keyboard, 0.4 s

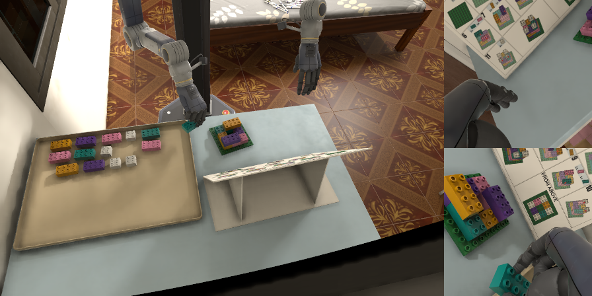R -73 758 609, -16 98 -14, 67 0 -74, 14, tips 15 27 124, 16 67 126, 7 45 63, -10 42 56, -22 42 51. L 311 704 768, 0 100 0, -3 0 100, 96, tips 15 12 123, 21 -106 124, 4 -106 125, -12 -107 122, -28 -104 102. Base. Camera 836, 3 84 55, 100 -4 0

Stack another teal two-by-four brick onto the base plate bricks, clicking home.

R> d47 r6 s2 q16 x14
